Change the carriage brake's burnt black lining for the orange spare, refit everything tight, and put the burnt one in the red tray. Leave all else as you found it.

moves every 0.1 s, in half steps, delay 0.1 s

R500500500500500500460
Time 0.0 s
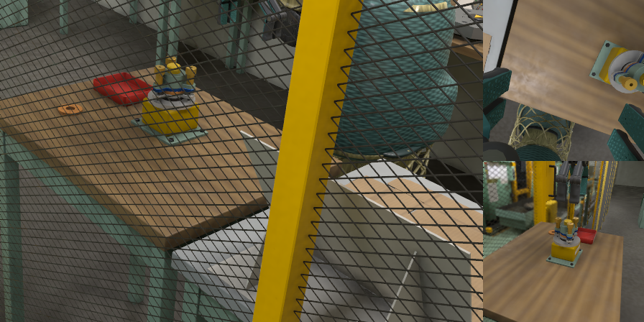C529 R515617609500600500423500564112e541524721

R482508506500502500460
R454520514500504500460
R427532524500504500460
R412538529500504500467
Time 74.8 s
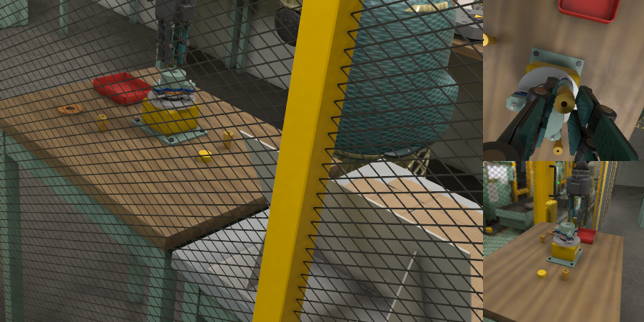C529 R474645637500600501559500581023e530525725

R497500501500378500500
R497500501500378500500e388528565
R497500498500378500500
R497500498499378497500
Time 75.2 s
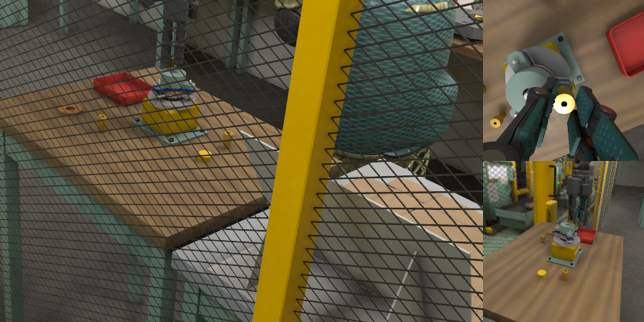C529 R474645638499600501474499597023e508530738

R497500498498378499500e391550553
R498500496498380499500
R498500496498378499500e400558542
R499500495498378499500
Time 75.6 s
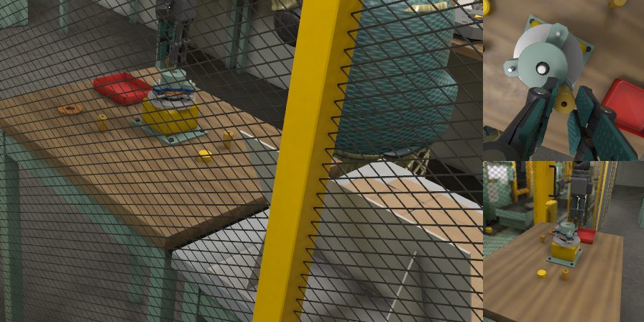C529 R474645638500600501408499540023e487541748

R499500495498378499500e413564531
R501500498498378499500
R501500498498380499500e427564524
R501500498498382499500
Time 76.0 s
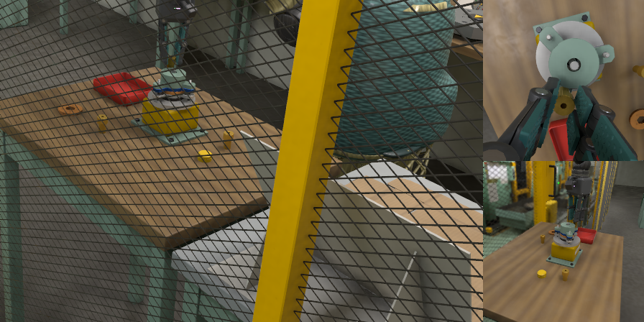C529 R474645638499600501411500454021e471553753

R501500498498382499500e441560513
R501500498498384499500
R501500498500384500500e451556508
R501500498500386500500
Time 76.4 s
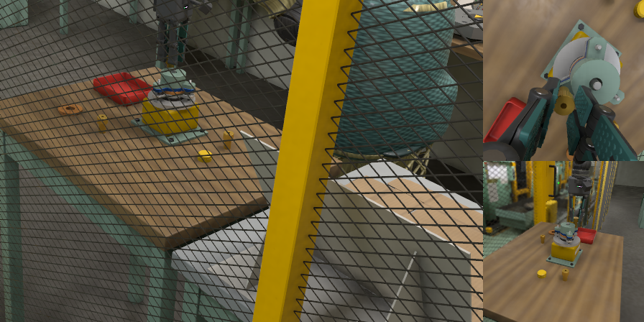C529 R474645637499600500477500403021e460565754

R501500498501390498500e460550504
R503500499501390498500
R503500499500388500500e466548503
R503500499500388500500
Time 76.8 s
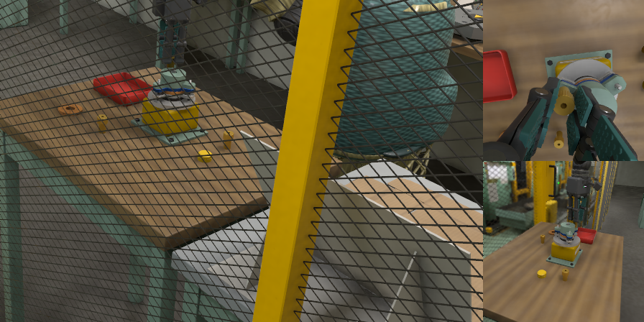C529 R473645637499600500555501416021e453574755

R503500499500388500500
R502500501501418498500
R500500500501462498500
hold
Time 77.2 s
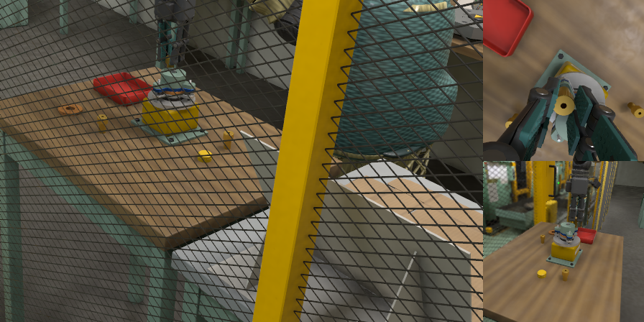C529 R474644637500600500591500459021e449580754

hold
R502500501498544499515e505492503
R502500501498590499510
R500500500500608500500e522466502
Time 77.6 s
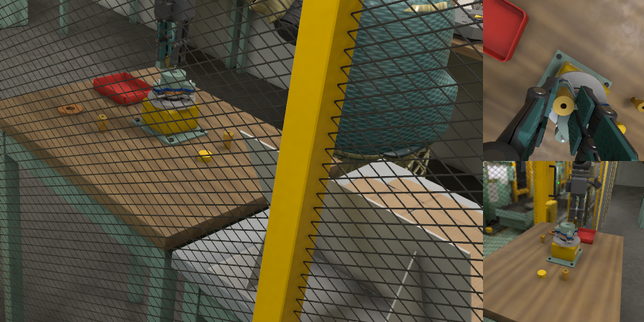C529 R473645638500600500574500433031e451577755

R501498498500608500500
R501498498500608500500e529460499
R503498499500610500500
R503498499500610500500e534456497
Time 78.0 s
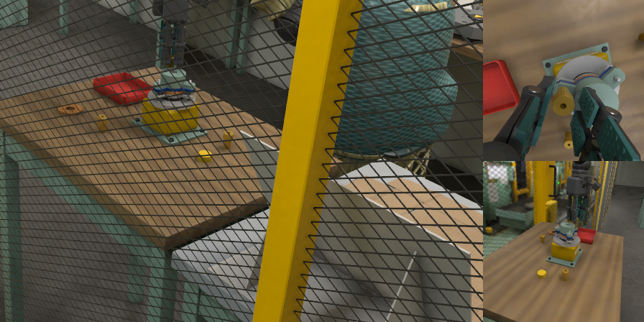C529 R474645637500600500502500400031e457568755

R501498498500610500500
R500498500500614500500
R500498500500616500500e547448496
R502498501500616500500
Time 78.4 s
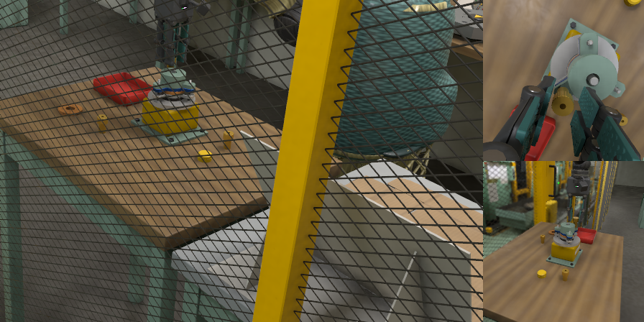C529 R474645637500600500427500432031e466558754

R500500500500616500500e557446488
R501498498499618502500
R503498499499620502500e571442480
R503498499500618500500
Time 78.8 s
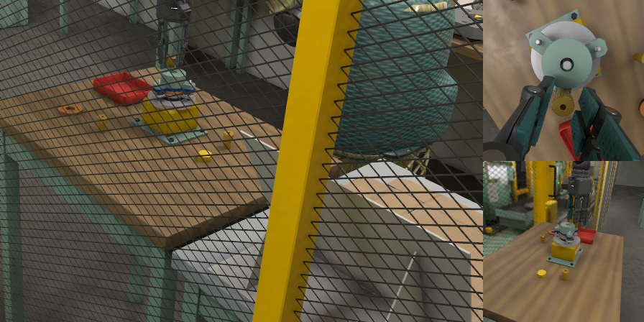C529 R474644637500600500401500514031e480545750

R500500500500618500500
R500500500500620500500e589446465
R503498499500620500500
R500498500500620500500
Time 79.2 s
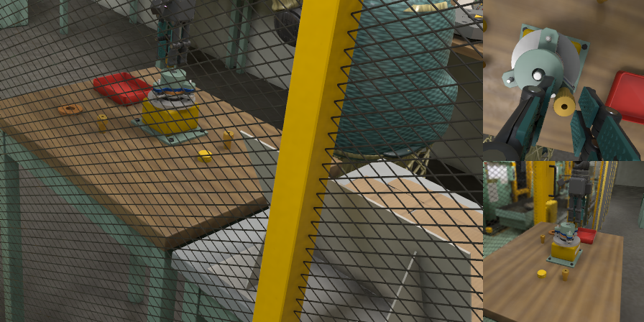C529 R474645637500600500449500586031e499534742

R500500500500620500500e600460451
R501498498499618502500
R500500500500618500500e601474442
R501500498500618500500
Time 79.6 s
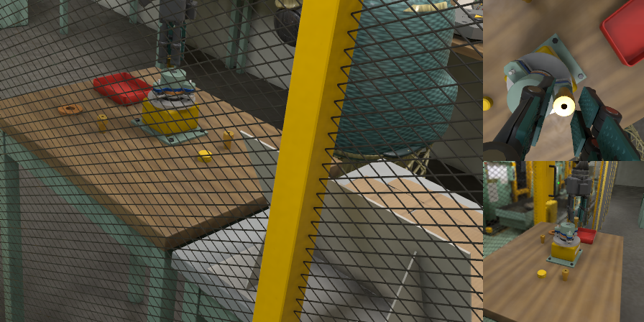C529 R474644638500600500535500593031e521527730

R501500498500618500500e600490435
R500500500500590500469
R502498501500500500500
R499500502500420500500e430502549
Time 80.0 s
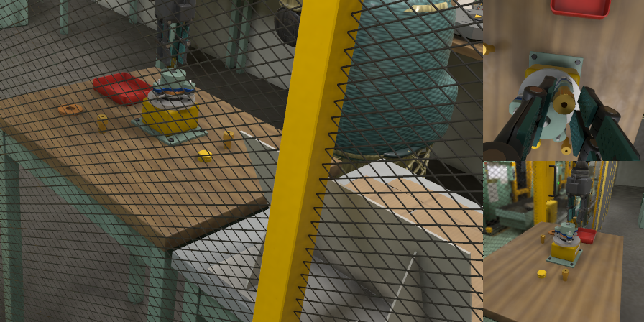C529 R474644637500600500577500564022e534525722

R499500502500384500500
R500498500500378500500e393518568
R501498498500378500500
R501498498500378500500e390536562
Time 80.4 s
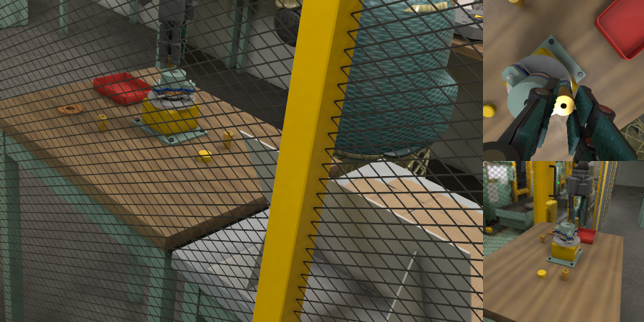C529 R474645638500600501500499600021e513529735

R501498498498378499500
R501498498499378497500
R501498498499378497500e395554546
R501498498498378499500
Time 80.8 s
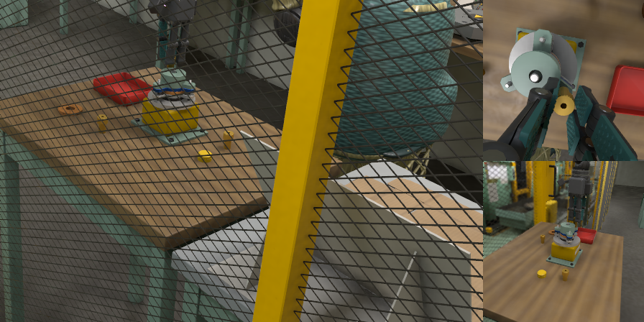C529 R474645638499600501422499563021e492538746

R501498498498380499500e405562536
R501498498499380497500
R501498498499378497500
R501498498499380497500e428564519
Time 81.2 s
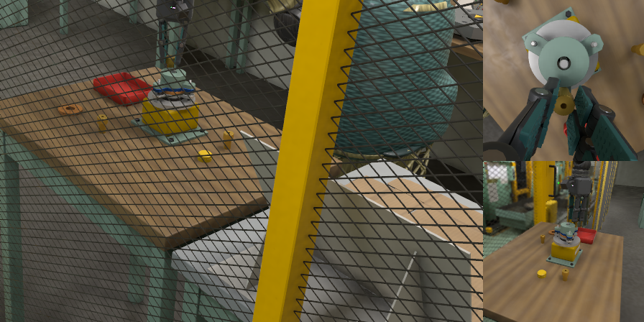C529 R474644638499600500403499478021e474550752

R501498498500384500500
R501498498500384500500e442562511
R501498498501386498500
R501498498501384498500
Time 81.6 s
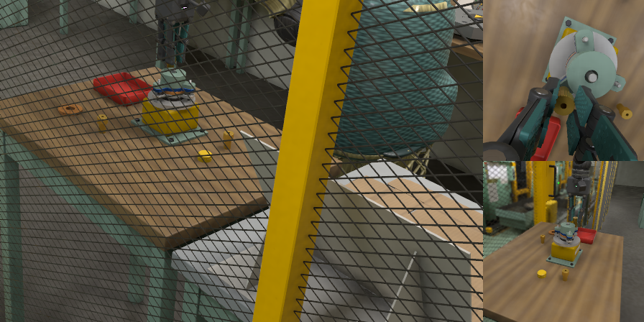C529 R473644637499600500453500412021e462563754

R501498498500388500500e456550504
R501498498500390500500
R501498498499392497500
R501498498500390500500e469546500
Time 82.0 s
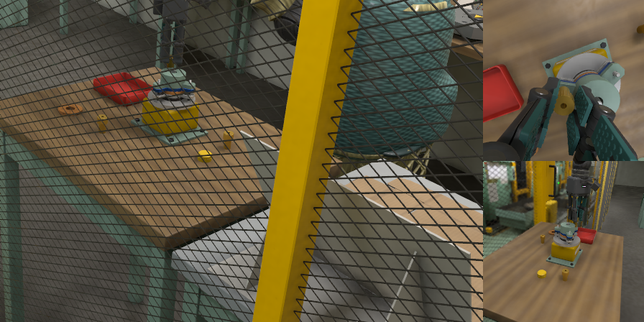C529 R473644637500600500534500406021e454572755

R501498498500390500500
R501498498500392500500
R500498500500412500500
R500498500500454500500e486520501
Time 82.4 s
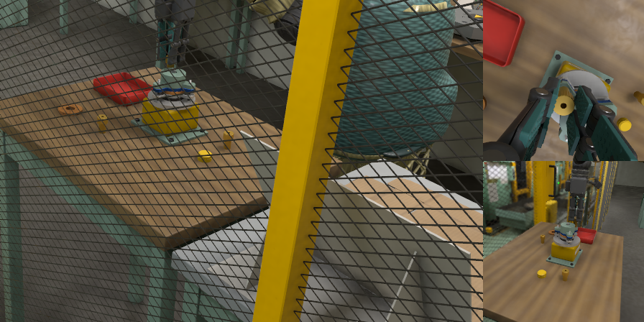C529 R474644637500600500589500455021e449580754

R500498500500486500500
hold
hold
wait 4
R500498500500544500515
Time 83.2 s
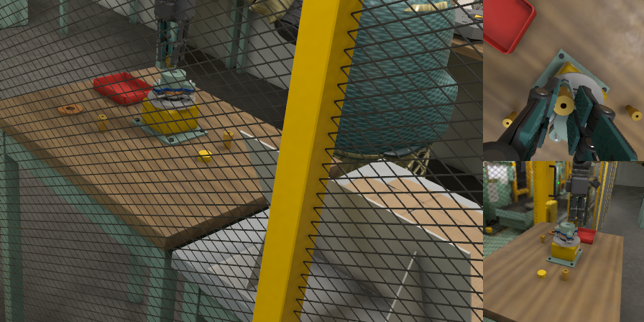C529 R474644637500600500592500461021e448581754

R500498500498588499510
R500498500498608499500e521466504
R502500501500608500500
R503500499500610500500
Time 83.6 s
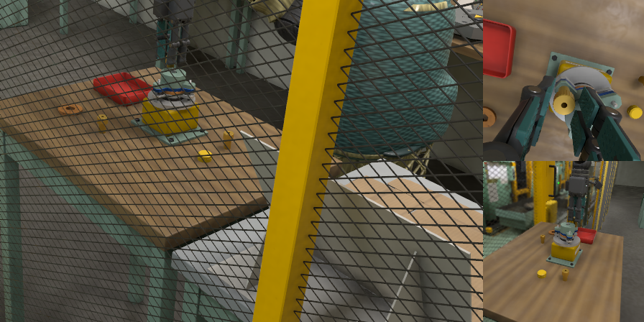C529 R473644637500600500552500415031e453574755

R503498499500610500500e531458500
R503498499500608500500
R500500500500610500500
R500500500500614500500e542452497
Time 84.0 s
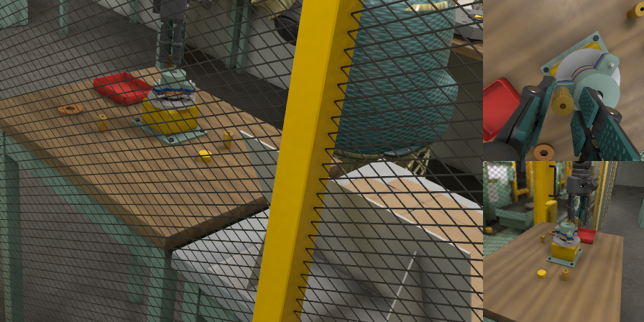C529 R473644637500600500474500404031e460564754

R503498499500614500500
R500498500500614500500e547450491
R500498500500618500500
R502498501500618500500
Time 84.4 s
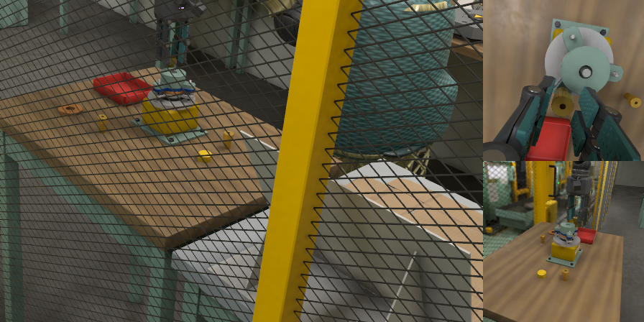C529 R473644637500600500410500457031e471553753

R503498499500618500500e567444482
R501500498500620500500
R500500500500620500500e579444473
R500498500500620500500
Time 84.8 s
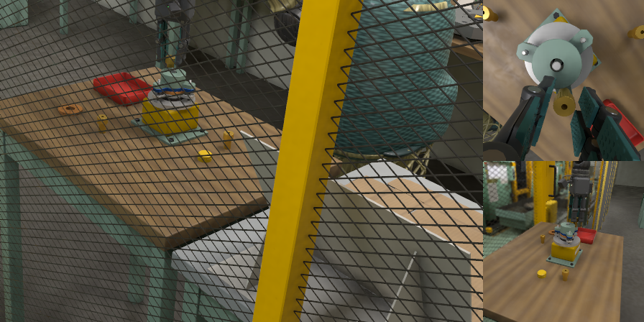C529 R473645637500600500410500544031e487541748

R503498499500618500500e590448463
R501498498499620502500
R501500498499618502500e598456454
R502500501500618500500
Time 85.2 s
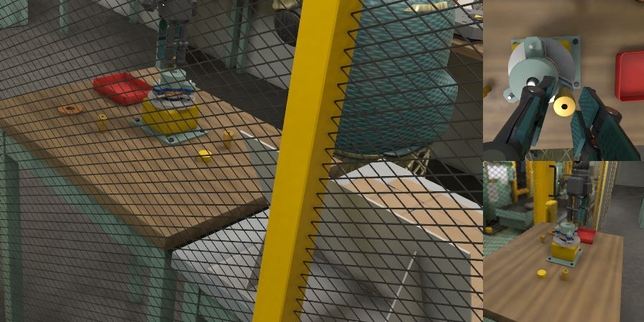C529 R474644637500600500478500598031e507530738

R500500500500620500500
R500498500500620500500e603478438
R503498499500618500500
R500500500500596500469
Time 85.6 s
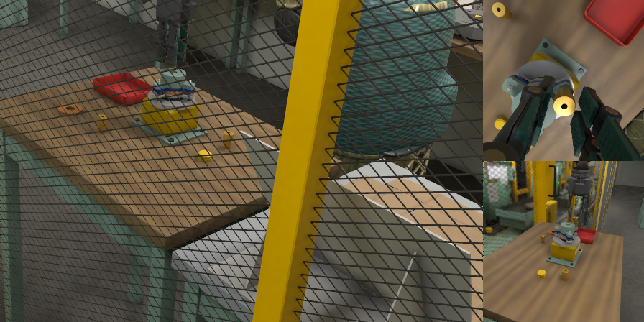C529 R474644637500600500562500578031e529525725

R500500500500512500500e508500495
R500500500500424500500
R499500502500384500500e397512569
R500500500500378500500
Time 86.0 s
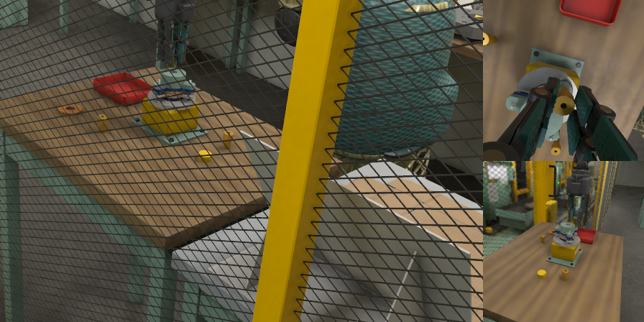C529 R474644638500600500556500583021e522526730

R501500498500376500500
R501498498498378499500e391538560
R501498498499378497500
R501498498499378497500e389552552
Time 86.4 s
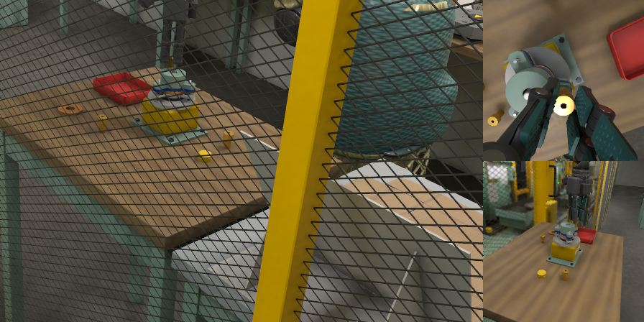C529 R474644638499600501470499595021e500533742

R501498498498380499500
R501498498498378499500e401562540
R501498498499378497500
R501500498499378497500
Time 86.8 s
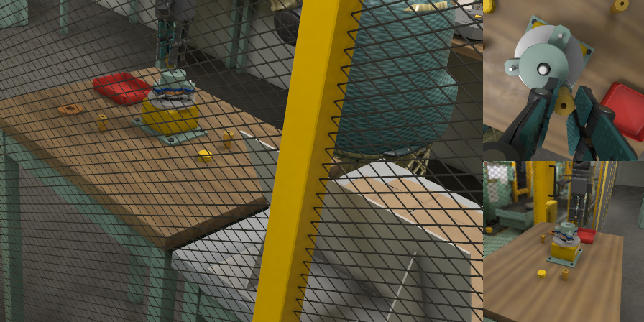C529 R474644638499600501406499535021e481545750

R501500498498380499500e423564523
R501500498500380500500
R501500498499382497500e435564514
R501500498499382497500
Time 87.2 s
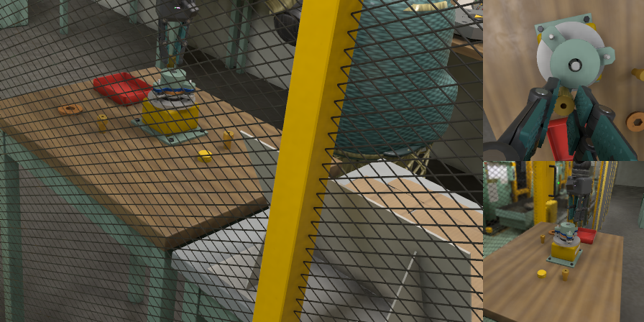C529 R474644638499600501414500449021e466557754

R501500498500386500500e448558508
R501500498500386500500
R501500498500388500500
R503500499500390500500e463548503
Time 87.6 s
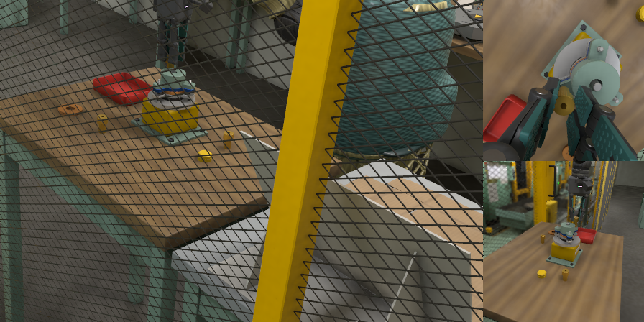C529 R473644637500600500481500402021e457568755

R503500499500390500500
R501500498501390498500
R503500499501390498500e471544498
R503500499500392500500
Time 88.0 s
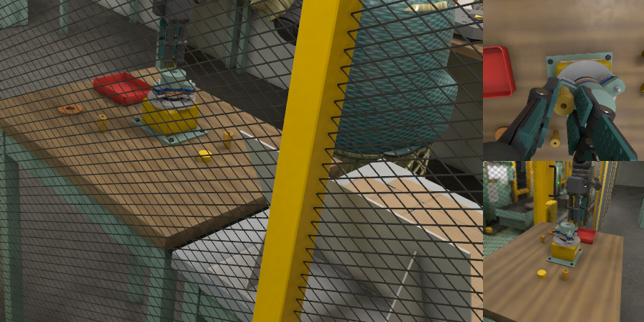C529 R474644637500600500559500419021e450577755

R500500500500408500500
R500500500500450500500
hold
hold
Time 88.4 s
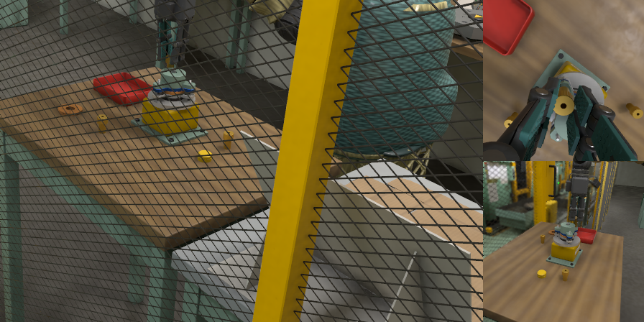C529 R474644637500600500592500460021e448581754

R501500498500544500515e506490501
R501500498500590500510
R502500501500608500500e521466504
R502496501500610500500
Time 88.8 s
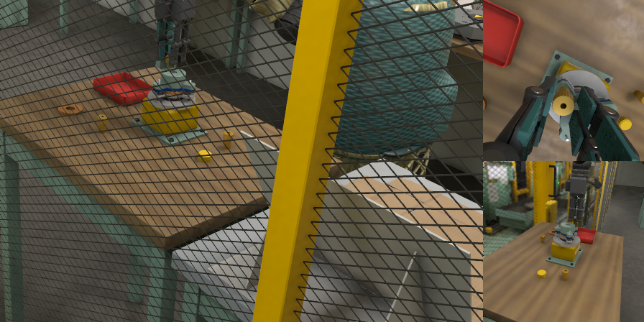C529 R473644637500600500567500426031e451577755

R502498501498610499500
R501500498500610500500e529460502
R501498498500608500500
R501498498500610500500
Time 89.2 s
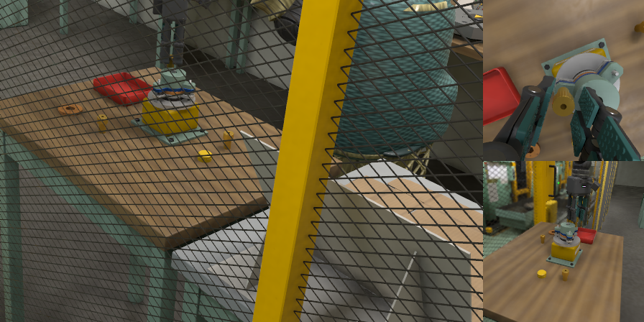C529 R474644637500600500491500400031e457568755

R502498501500612500500e539452498
R502498501500614500500
R500500500500616500500e547448491
R501498498500618500500
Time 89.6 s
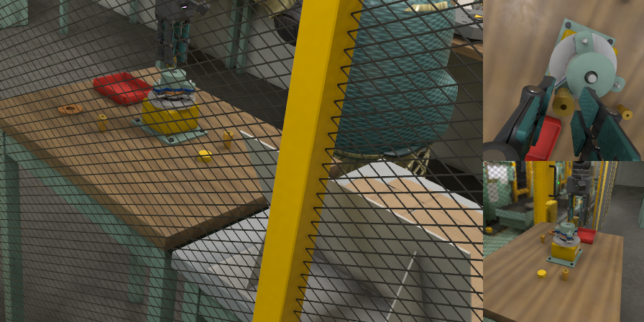C529 R473644637500600500420500440031e467557754

R503498499500618500500e560444485
R500498500500620500500
R500498500500620500500e574442479
R501498498500618500500
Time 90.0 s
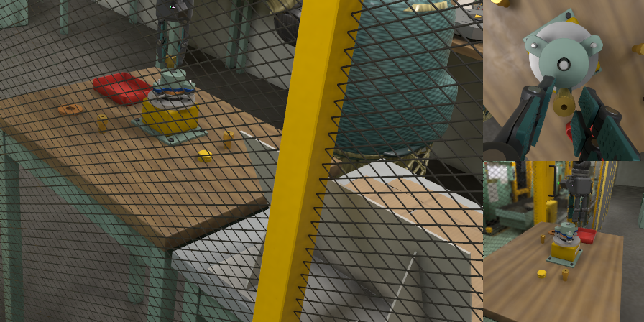C529 R474644637500600500403500525031e481544750

R501500498500618500500e584444469
R500500500500618500500
R502498501500620500500e595452459
R503498499500620500500
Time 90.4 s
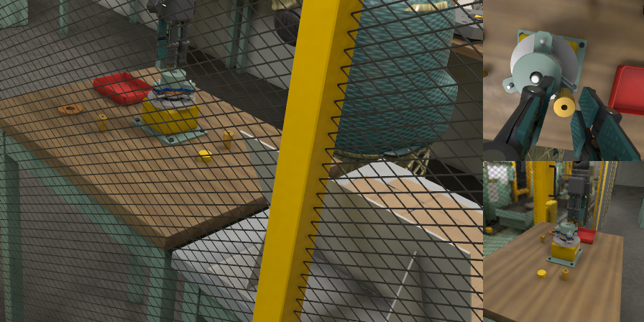C529 R474644637501600500459500591031e501533742

R501500498500620500500e599462448
R500498500500618500500
R500500500500618500500e602476440
R502498501500618500500
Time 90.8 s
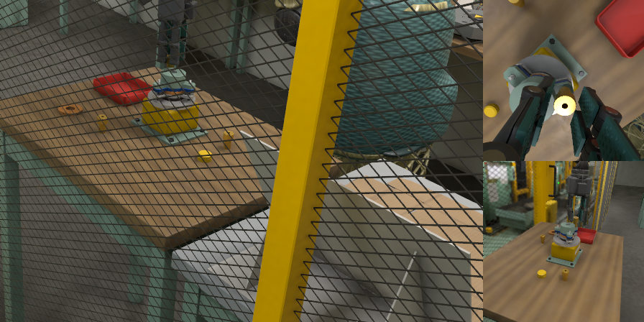C529 R474644638501600500546500589031e522526730

R501500498500588500469e578492449
R501500498502502501500
R499500502502420501500e430508546
R499498502500384500500
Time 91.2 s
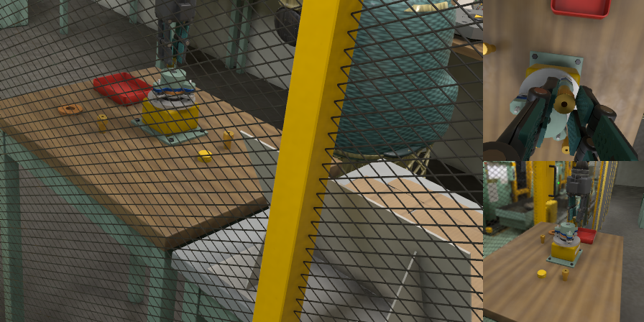C529 R474644637500600501571500570022e525526728

R500498500500378500500e389524568
R501498498500378500500
R501498498498378499500
R501498498498378499500e391548556
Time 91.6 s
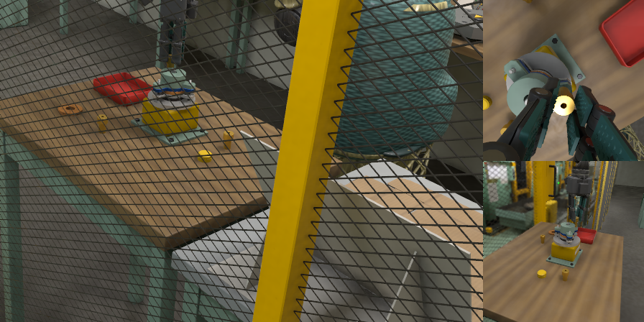C529 R474644638499600501490499599021e504531740

R501498498499378497500
R501498498499378497500
R501496498498378499500e405560536
R501496498498378499500
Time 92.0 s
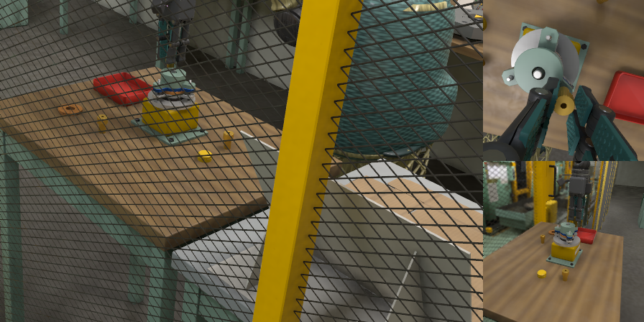C529 R474644638499600501416499554021e484543749

R501496498499380497500e418566527
R501496498498382499500
R501496498498382499500e433562518
R501496498498384499500
